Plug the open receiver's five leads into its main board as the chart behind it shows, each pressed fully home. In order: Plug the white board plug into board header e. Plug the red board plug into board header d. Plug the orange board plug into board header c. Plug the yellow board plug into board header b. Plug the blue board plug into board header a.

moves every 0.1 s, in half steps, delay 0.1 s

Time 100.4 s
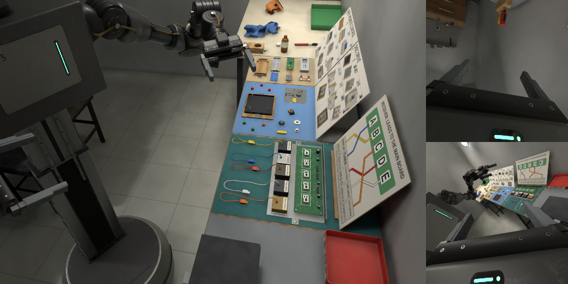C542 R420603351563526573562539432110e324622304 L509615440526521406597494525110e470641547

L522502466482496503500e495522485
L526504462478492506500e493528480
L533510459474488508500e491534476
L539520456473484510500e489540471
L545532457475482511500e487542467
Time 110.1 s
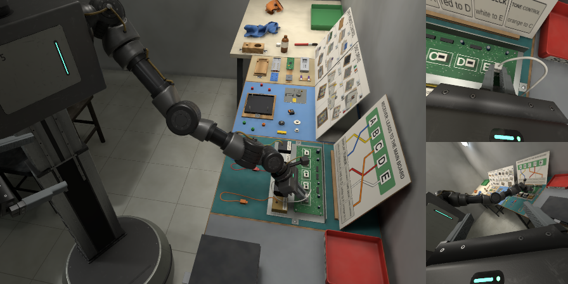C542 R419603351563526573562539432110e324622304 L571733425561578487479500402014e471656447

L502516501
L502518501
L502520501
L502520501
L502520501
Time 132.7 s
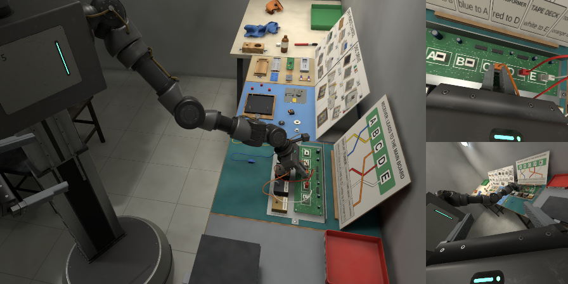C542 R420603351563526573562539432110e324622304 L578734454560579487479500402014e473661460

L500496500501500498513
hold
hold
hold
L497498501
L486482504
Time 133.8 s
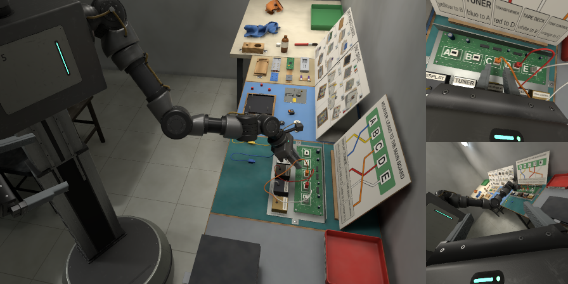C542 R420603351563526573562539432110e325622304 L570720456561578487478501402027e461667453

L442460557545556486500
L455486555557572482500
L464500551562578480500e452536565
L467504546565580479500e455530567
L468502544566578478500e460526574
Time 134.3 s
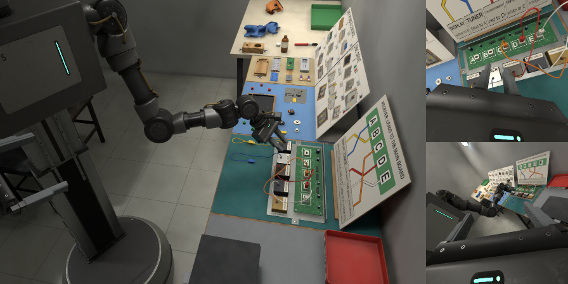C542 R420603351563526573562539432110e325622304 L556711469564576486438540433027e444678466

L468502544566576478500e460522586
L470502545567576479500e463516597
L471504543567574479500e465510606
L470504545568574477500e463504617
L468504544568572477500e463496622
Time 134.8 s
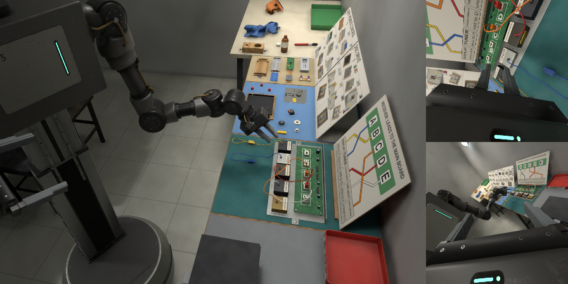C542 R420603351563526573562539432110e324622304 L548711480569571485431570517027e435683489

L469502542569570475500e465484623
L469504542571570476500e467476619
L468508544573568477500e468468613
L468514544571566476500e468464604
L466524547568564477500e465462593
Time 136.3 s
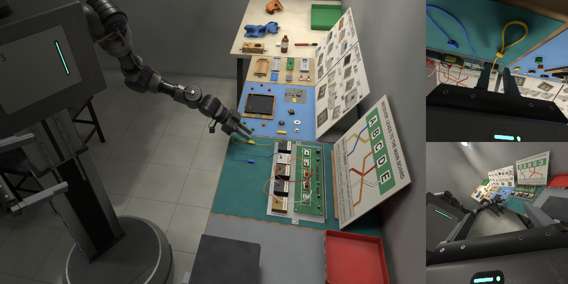C542 R420603351563526573562539432110e324622304 L530730506577562482523500597027e417672536

hold
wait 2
L504512500500502500500
L507524499
L507532499500502500500
L507532499500502500500e511508485
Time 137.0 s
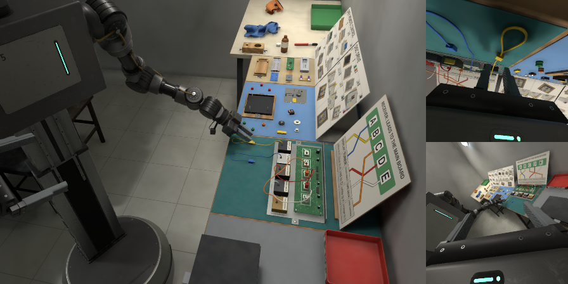C542 R420603351563526573562539432110e324622304 L531733506576562481524500597027e418673535

L504526500e508508486
L500518500
hold
hold
hold
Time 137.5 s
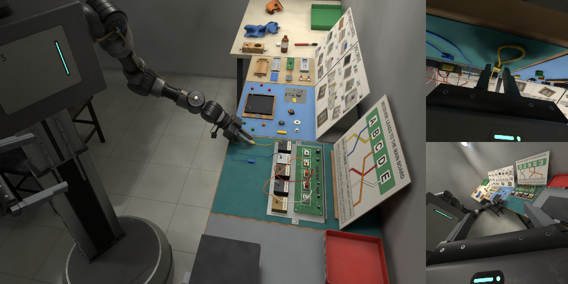C542 R420603351563526573562539432110e324622304 L531738506576562481524500597027e420674533

L500500500500500500473
hold
hold
hold
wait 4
L503474499
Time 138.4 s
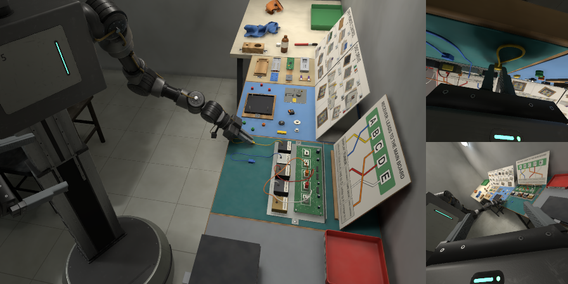C542 R420603351563526573562539432110e324622304 L531738506576562481524500597014e420674533

L505444499
L515410495499500502500e500484528
L524390486492494502500
L541398473469474510500
L554424462443452518500
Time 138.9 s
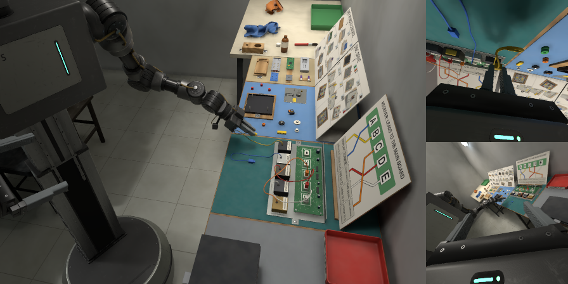C542 R420603351563526573562539432110e324622304 L534722504576562481523502597014e420671537

L560454458429436524500e558534423
L555478460424430528500e555538403
L548492460422428527500e552534392
L544496463423426525500e551528386
L546498464423424525500e552520380
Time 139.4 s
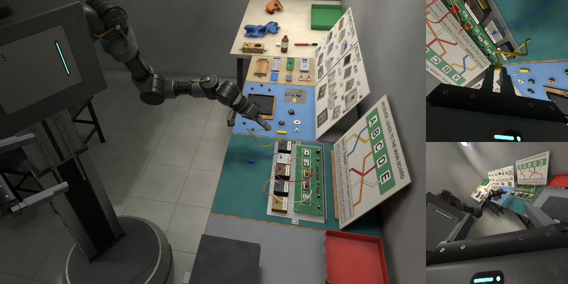C542 R420603351563526573562539432110e324622304 L547711495573567482467556576014e433678519

L547498462425424526500e554510377
L547498462426422525500e554498381
L547498462428422526500e552490389
L546498464431420525500e552482401
L546498464431418525500e551474410
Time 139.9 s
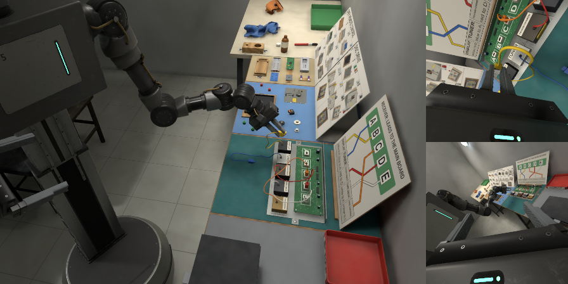C542 R420603351563526573562539432110e324622304 L559711485568572484426567491014e447680488

L546500464433416524500e551468423
L548504465434416522500
L551516462439420523500
L556530463442424520500
L552552470460444514500
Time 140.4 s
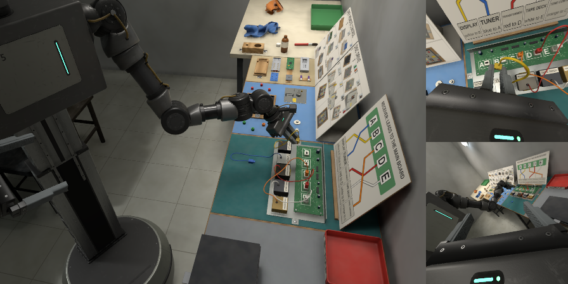C542 R420603351563526573562539432110e324622304 L573713473562577485459516410014e465668465

L541570477479468509500
L525568489494486503500
L513554498
L504534505
L502518504
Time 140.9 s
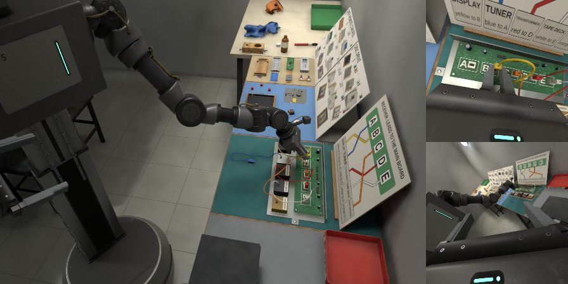C542 R420603351563526573562539432110e324622304 L581727468560579487479500402014e473662466

hold
L499502502
hold
hold
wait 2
L500506500
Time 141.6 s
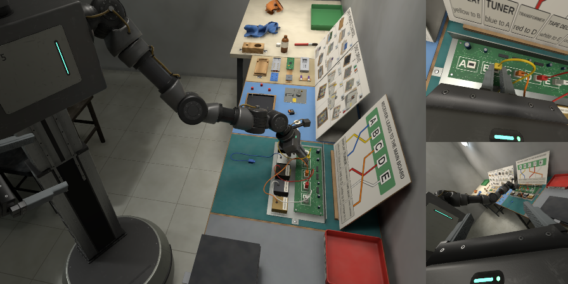C542 R420603351563526573562539432110e324622304 L581729469560579487479500402014e474662467

L500510500
L500512500
L500512500
L499510502
L497508501
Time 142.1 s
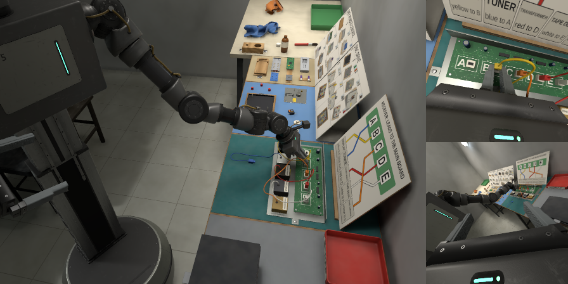C542 R420603351563526573562539432110e324622304 L581732469560579487479500402014e475661468

L500508500
L500512500
L500512500
L500514500
L500516500499500502500
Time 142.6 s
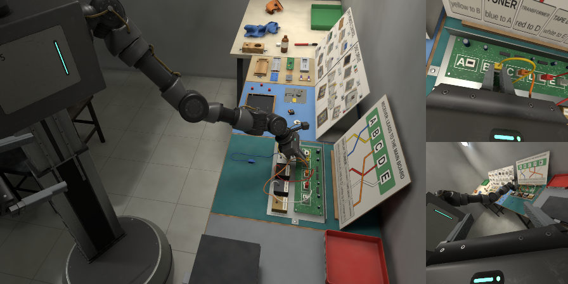C542 R419603351563526573562539432110e324622304 L581733469561578487479501402014e476661469

L500520500
L500520500
L500520500
L500520500
hold
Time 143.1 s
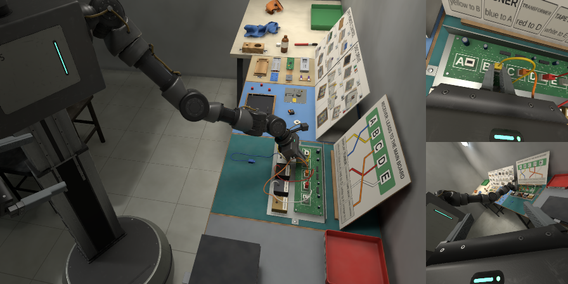C542 R419603351563526573562539432110e324622304 L581734469561578487479500402014e476661470

L500510500
L500504500
L501500498
L501496498
hold
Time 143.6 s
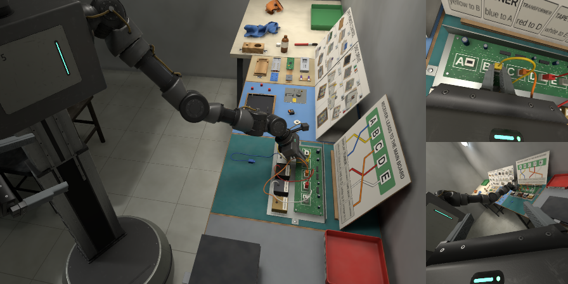C542 R420603351563526573562539432110e324622304 L581734469560579487479500402014e476662469

hold
L500496500500500500513
hold
hold
hold
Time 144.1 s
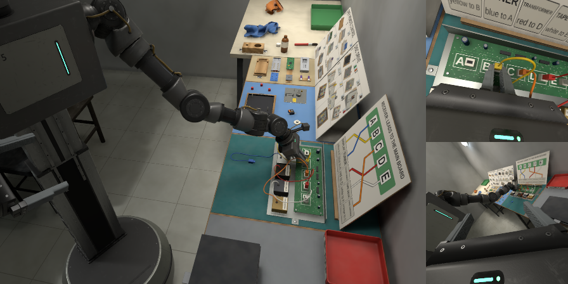C542 R420603351563526573562539432110e324622304 L581734469560579487479500402016e476661469

L496498500
L486482504
L471460506e453528466
L454428508501502498500e435536456
L443406511505508499500e429538464
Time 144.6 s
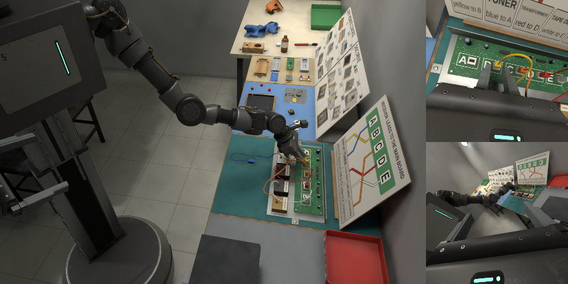C542 R420603351563526573562539432110e324622304 L578730469560579487479500402027e471664466

L438412511526532492500e425544494
L438438511546558485500
L443468511559576481500
L452486512565582479500
L456496509567582479500
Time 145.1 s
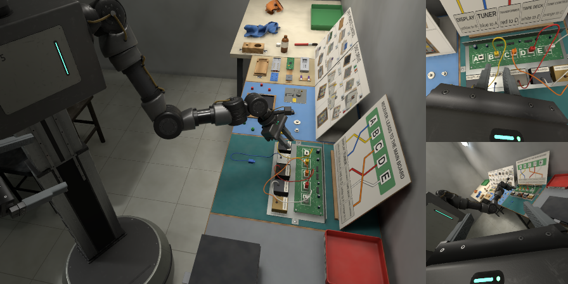C542 R420603351563526573562539432110e324622304 L563711472563577487448529419027e452676467

L455498507568582477500
L453502506568580477500e446524587
L454504508571580476500e451516599
L457504508571578476500e456506610
L456504509573576477500e461496621
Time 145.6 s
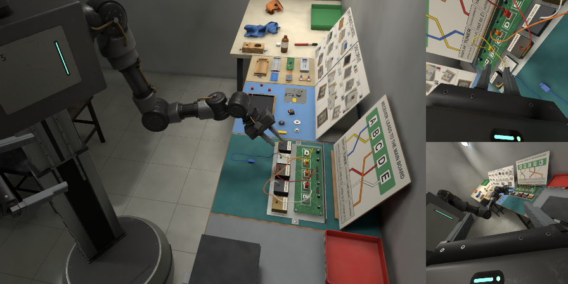C542 R420603351563526573562539432110e324622304 L551711474568572486428569500027e438683489

L457506508573574477500e467486622
L457510508573574477500e475476617
L458512506576572476500e482468612
L458516506574570475500e488464601
L458526506573568477500e493464586
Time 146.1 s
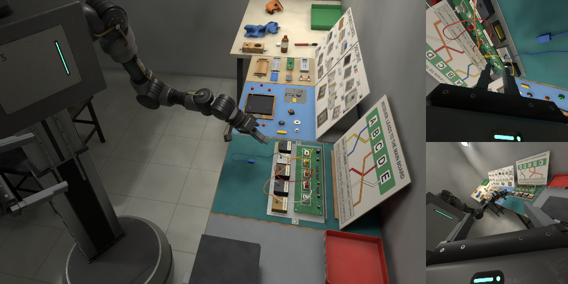C542 R420603351563526573562539432110e324622304 L539713476574566485476547585027e430677525

L458536508570562478500
L461550508554546482500
L462562506536530489500
L472560505519514495500
L482550503
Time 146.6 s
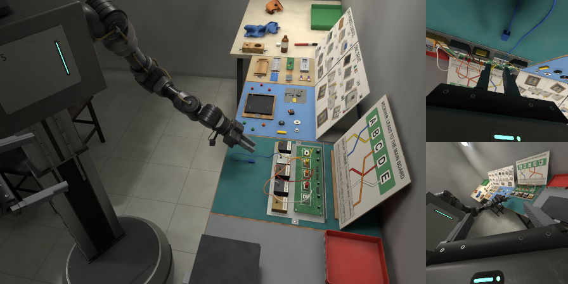C542 R420603351563526573562539432110e324622304 L530723478577562483519503598027e428672534

L490532501
L496518500
hold
hold
hold
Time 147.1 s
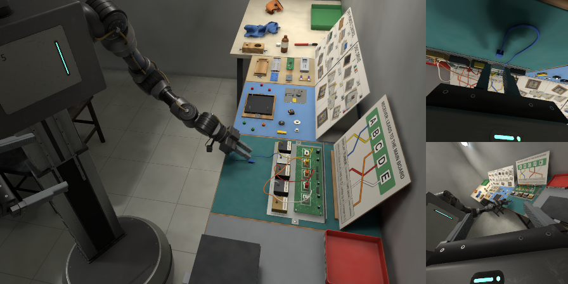C542 R420603351563526573562539432110e324622304 L527731479577562484521500598027e427673533

L503512499500502500500
L507524499
L510532499
L508532498
L503526499e498508483
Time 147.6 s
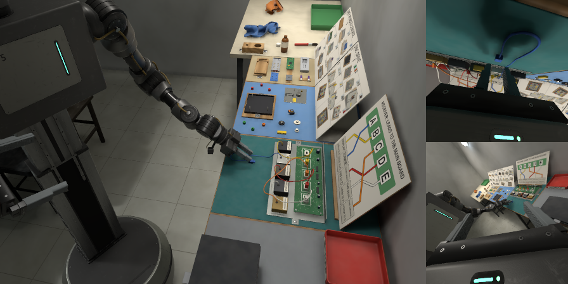C542 R420603351563526573562539432110e324622304 L529736478577562483522500598027e428674530

L500516500
L500508500
hold
hold
L499500502500500500473
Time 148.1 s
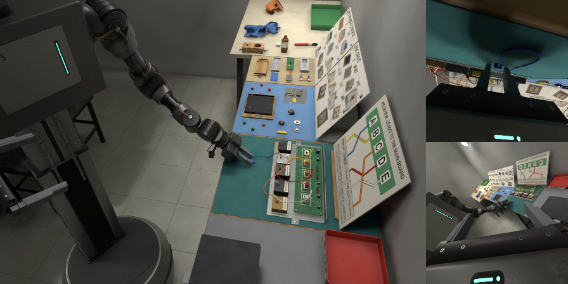C542 R420603351563526573562539432110e324622304 L529739478577562483522500598027e428675529

hold
hold
hold
hold
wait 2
L501474498
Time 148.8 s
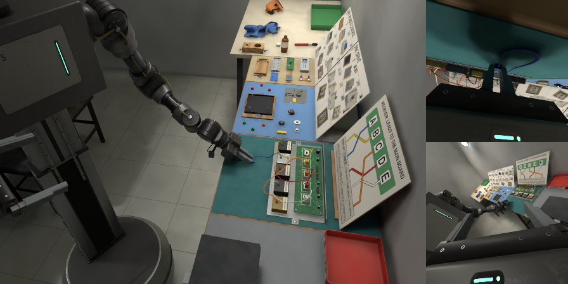C542 R420603351563526573562539432110e324622304 L529739479577562483522500598014e428675529

L505446499
L514410499497498501500
L523394499489492503500e514482529
L538400501466472511500e515496502
L553422505442450517500e519514471
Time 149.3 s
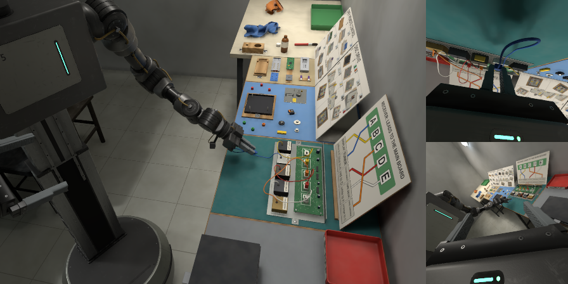C542 R420603351563526573562539432110e324622304 L531723478577562483520503598014e430672534

L559452506427436523500e519526442
L556472507424432524500e519532421
L554486506424430524500e521534406
L553492507423428525500e529530397
L553496507423426525500e537522390
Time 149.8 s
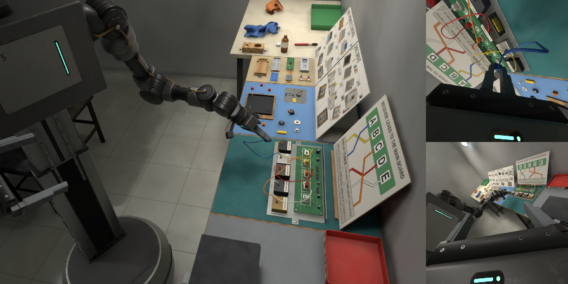C542 R420603351563526573562539432110e324622304 L545711480573566484465557574014e434678519

L553498507426426525500e544512390
L553500507429424524500e550502393
L553498507430422522500e556492398
L553498507430422522500e558482406
L553498507432420523500e564474417
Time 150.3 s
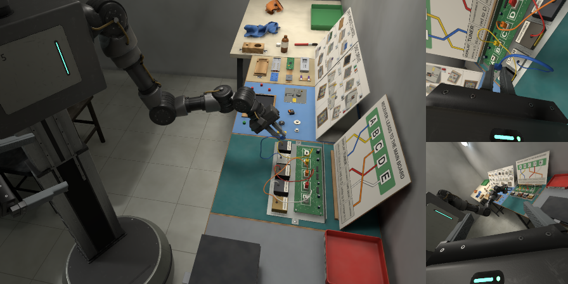C542 R420603351563526573562539432110e324622304 L559711481568572485426567490014e446680491

L555500508434420522500
L555506508434420522500
L559516510438420520500
L561528510445426519500
L557548509460446514500
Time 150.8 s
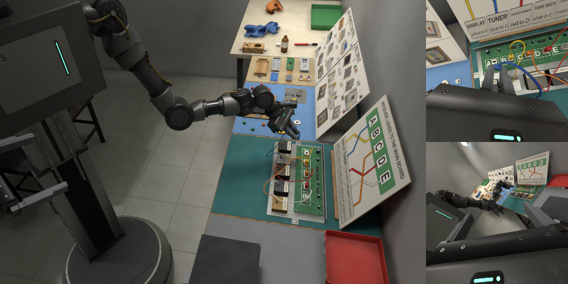C542 R420603351563526573562539432110e324622304 L574712482563577486454522414014e463671473

L546564508476466509500
L528566507491484504500
L515552506
L504534505
L501516505
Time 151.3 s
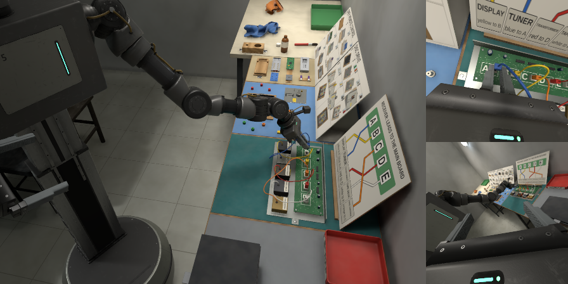C542 R420603351563526573562539432110e324622304 L584727483560579486479499402014e477661476

hold
hold
hold
hold
L499500502
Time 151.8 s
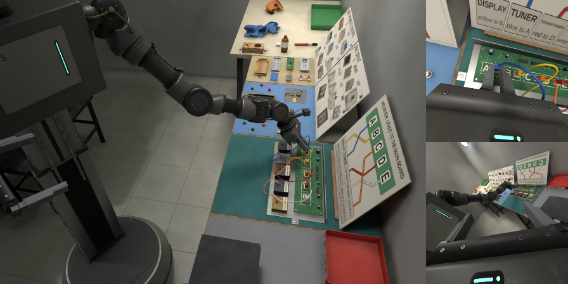C542 R420603351563526573562539432110e324622304 L584729483560579487479500402014e478661477

L499502502
hold
hold
hold
hold
